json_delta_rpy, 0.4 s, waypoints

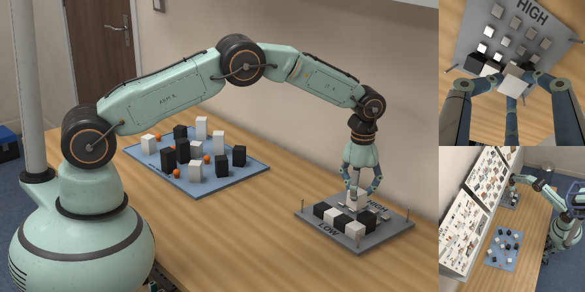R 597 -272 114, -1 1 -100, -4 -100 -1, 35, tips 0 -23 145, 24 14 146, -23 13 146. Base. Camera -468 -1102 897, 54 72 -44, 79 -61 -3

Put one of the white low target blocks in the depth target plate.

{"arm": {"position": {"x": -1.7, "y": 1.1, "z": -38.2}, "rotation": {"roll": -0.9, "pitch": -0.4, "yaw": 0.0}, "grip": 0.14, "thumb": {"thumb_x": 0.0, "thumb_y": 13.7, "thumb_z": -6.1}, "index": {"index_x": -22.7, "index_y": -9.6, "index_z": -11.0}, "middle": {"middle_x": 23.0, "middle_y": -8.0, "middle_z": -11.0}}}
